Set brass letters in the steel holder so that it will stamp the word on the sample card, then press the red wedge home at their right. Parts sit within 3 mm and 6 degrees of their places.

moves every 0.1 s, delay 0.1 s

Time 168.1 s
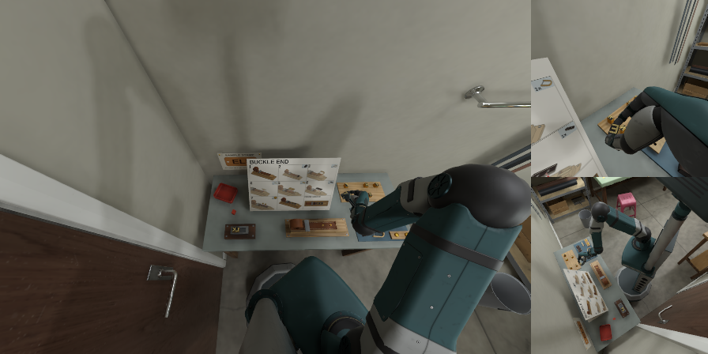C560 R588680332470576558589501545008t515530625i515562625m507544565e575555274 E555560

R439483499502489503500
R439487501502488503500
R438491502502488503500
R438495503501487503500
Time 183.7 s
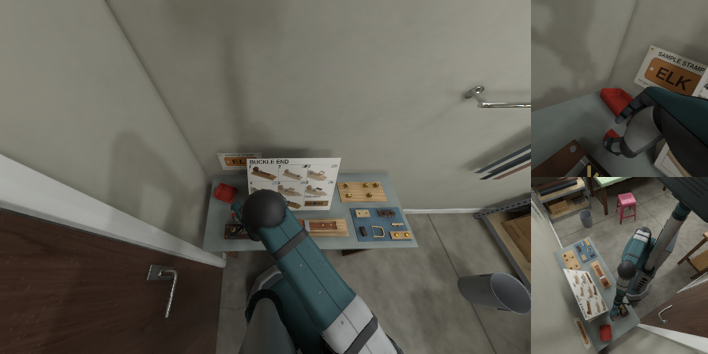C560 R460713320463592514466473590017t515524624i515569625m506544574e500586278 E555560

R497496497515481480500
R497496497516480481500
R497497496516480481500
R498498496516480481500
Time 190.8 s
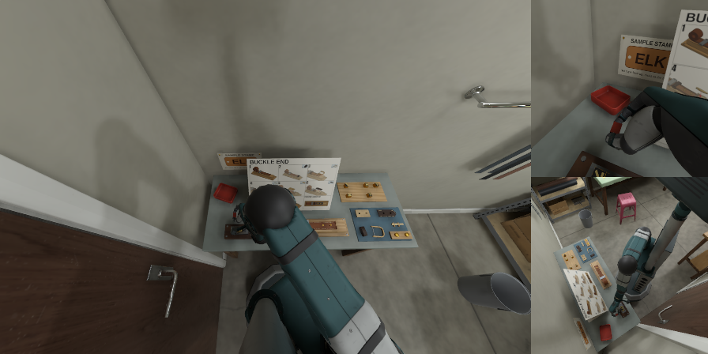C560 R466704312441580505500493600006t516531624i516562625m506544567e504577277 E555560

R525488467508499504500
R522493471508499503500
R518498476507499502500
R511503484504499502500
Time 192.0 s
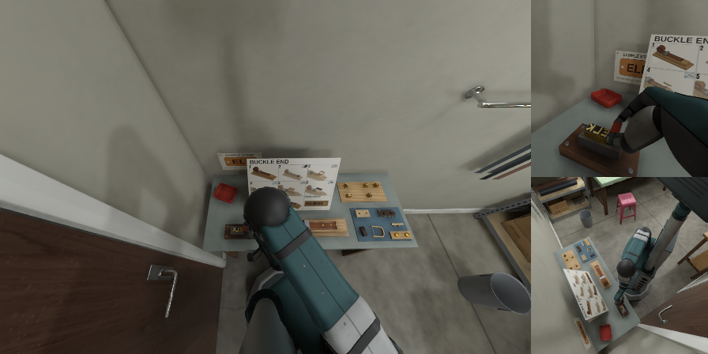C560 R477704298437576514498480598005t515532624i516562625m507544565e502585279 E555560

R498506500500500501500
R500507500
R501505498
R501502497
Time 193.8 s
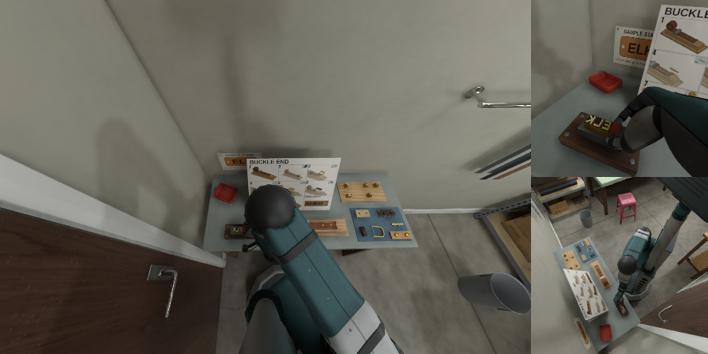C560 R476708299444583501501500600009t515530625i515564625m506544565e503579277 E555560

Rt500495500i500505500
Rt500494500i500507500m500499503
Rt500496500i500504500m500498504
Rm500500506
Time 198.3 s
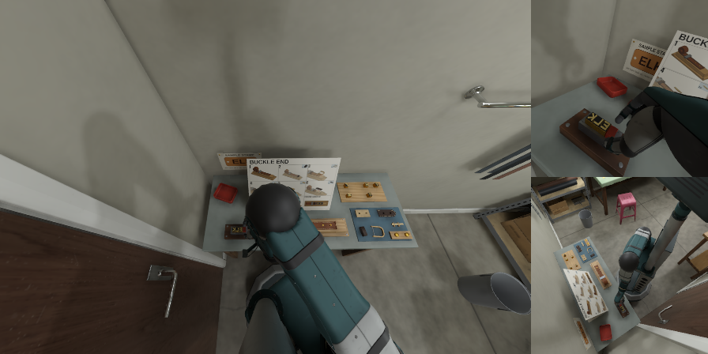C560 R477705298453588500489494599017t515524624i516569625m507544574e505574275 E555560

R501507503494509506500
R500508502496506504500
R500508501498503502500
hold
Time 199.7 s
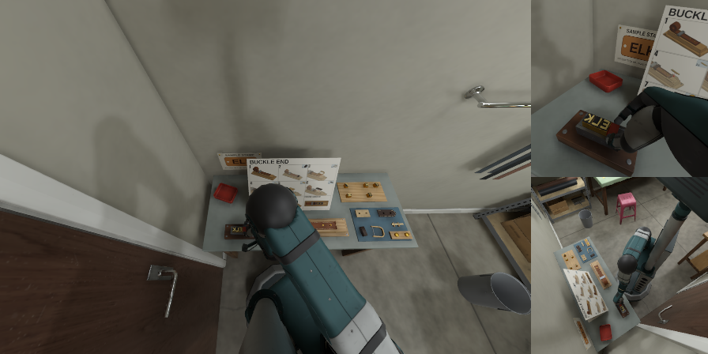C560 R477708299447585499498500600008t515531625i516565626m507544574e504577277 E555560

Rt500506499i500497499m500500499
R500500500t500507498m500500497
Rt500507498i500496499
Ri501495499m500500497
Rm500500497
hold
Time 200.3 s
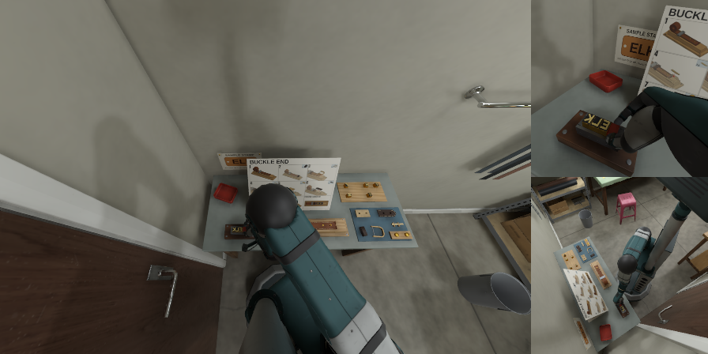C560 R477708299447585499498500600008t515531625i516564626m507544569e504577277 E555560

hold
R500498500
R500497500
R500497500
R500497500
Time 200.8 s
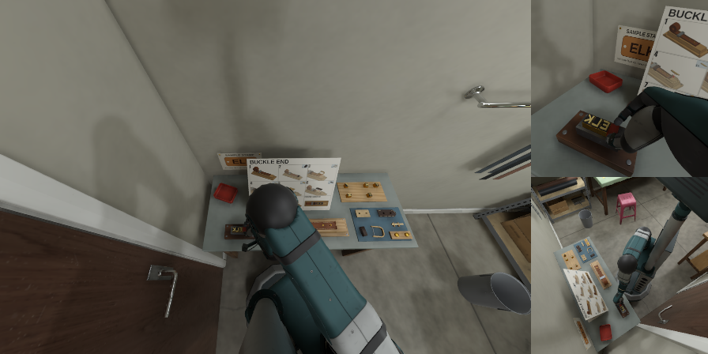C560 R477708299447585499498500600008t514531625i516564626m507544569e504577277 E555560

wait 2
Rt501505499i500498499
hold
R500500500t501504499
Rt500501500i500499500
Rt500499500i500501500
Rt500496500i500504500
Rt500494500i500506500
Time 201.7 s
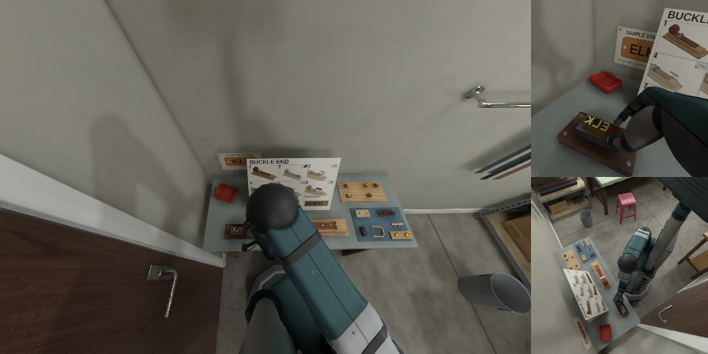C560 R477707299447585499498500600007t515531624i516563625m507544569e504576277 E555560

Rt500492500i500507501m500500502
Rt500495500i499504501m500499503
Rm500499504
Rm500500502
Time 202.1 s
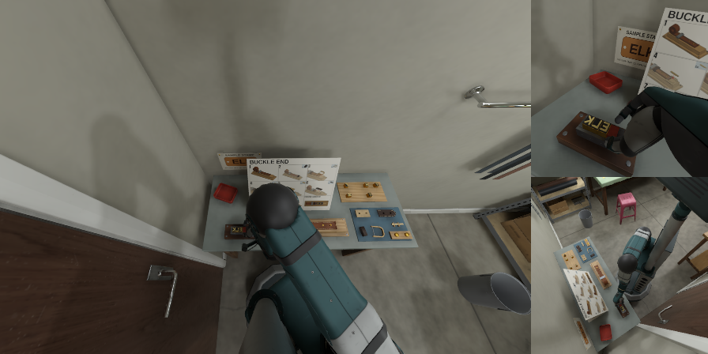C560 R477707299447585499498500600017t515524624i515570626m507543571e504576277 E555560

Rm500500502
Rm499501502
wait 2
R497494501500501501500
R494486504500501503500
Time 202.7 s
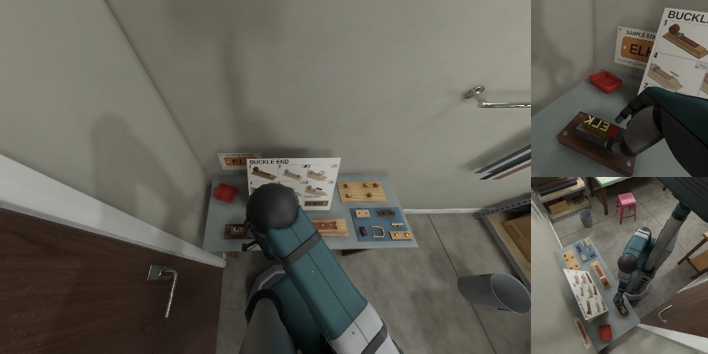C560 R477706299447585499499500600018t515524624i515570626m506544574e504575276 E555560

R487477508500502505500
R482471511500503507500
R478468513501503509500
R477468514501503509500
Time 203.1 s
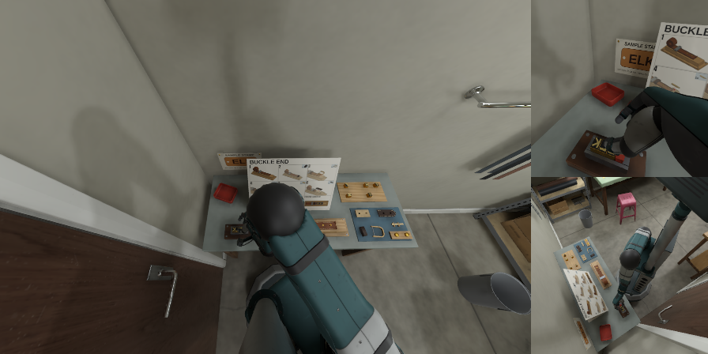C560 R470695304439579502502500600018t515524624i515570626m506544574e506567272 E555560

R479472512500503508500
R484478509500502507500
R489485507500502505500
R493491505500501503500
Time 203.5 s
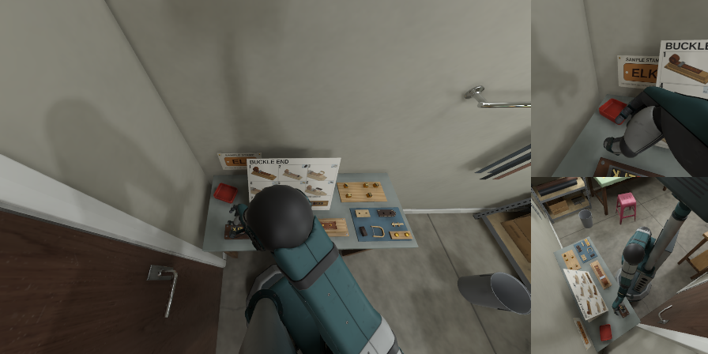C560 R462685308432573504506500600018t515524624i515570626m506544574e506562268 E555560

R496496502
hold
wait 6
R500499500
hold
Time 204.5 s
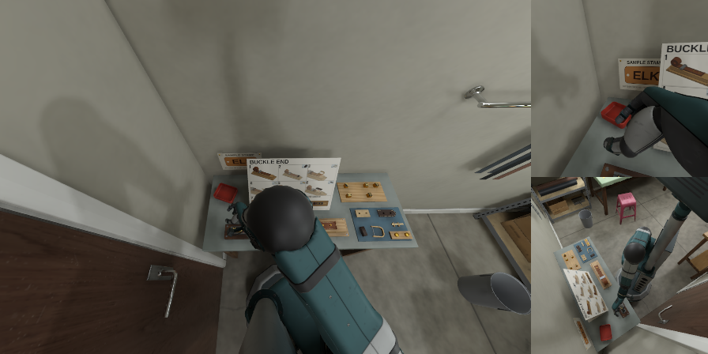C560 R461684309431572504506500600018t515524624i515570626m506544574e506561267 E555560

hold
hold
hold
hold
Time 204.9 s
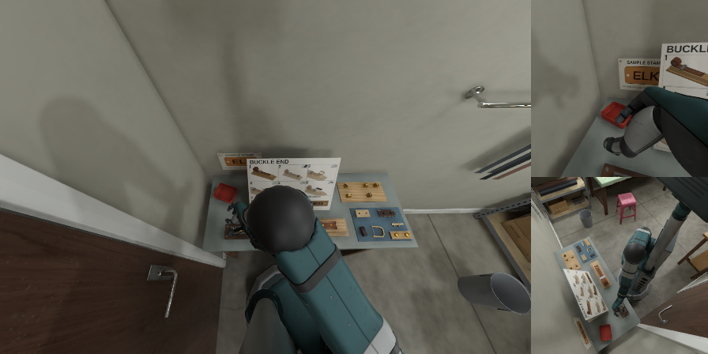C560 R461684309431572504506500600018t515524624i515570626m506544574e507561267 E555560

hold
hold
hold
hold
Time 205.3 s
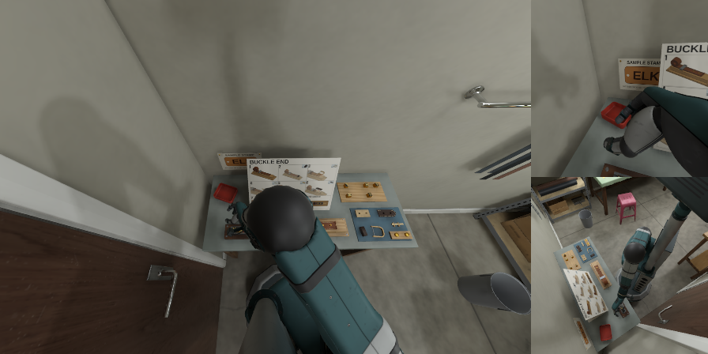C560 R461684309431572504506500600018t515524624i515570626m506544574e507561267 E555560

done
